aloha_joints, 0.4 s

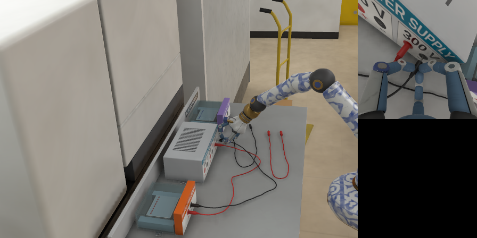R joints 22 40 0 88 50 25 16, 705 -172 44, 64 9 -77, 18 -98 3, 9, tips 0 -14 133, 11 6 131, -7 9 133. Torso joints 509. Base. Camera 325 1571 1109, 28 -84 -47, -96 -28 -7
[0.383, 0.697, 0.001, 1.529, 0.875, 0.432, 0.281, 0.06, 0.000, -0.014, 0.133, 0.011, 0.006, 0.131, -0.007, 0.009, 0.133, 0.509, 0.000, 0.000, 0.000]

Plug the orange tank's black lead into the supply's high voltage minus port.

[0.407, 0.696, 0.035, 1.540, 0.903, 0.408, 0.241, 0.00, 0.000, -0.002, 0.124, 0.003, 0.002, 0.125, 0.003, -0.005, 0.120, 0.509, 0.000, 0.000, 0.000]
